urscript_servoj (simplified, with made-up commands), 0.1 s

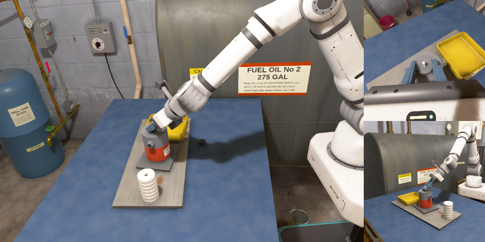R joints -2 26 105 -76 29 -76, 705 -80 154, 59 -45 -67, -61 -80 0, 33. Torso joints 472. Camera 592 709 679, 2 -84 -55, -99 4 -9
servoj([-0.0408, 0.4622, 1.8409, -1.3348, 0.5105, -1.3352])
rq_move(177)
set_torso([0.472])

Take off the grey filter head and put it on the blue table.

servoj([-0.0410, 0.4095, 1.8069, -1.2002, 0.5351, -1.4909])
rq_move(253)
